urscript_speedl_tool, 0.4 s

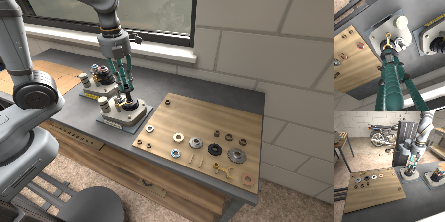R -188 387 554, -1 100 -1, -98 -1 18, 28. Base. Camera 557, -3 70 71, 100 4 0

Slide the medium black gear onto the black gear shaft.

speedl(in_tool([-0.001, 0.001, 0.007, 0.00, 0.00, 0.00]), a=5)
rq_move(218)
set_base([0.000, 0.000, 0.000])
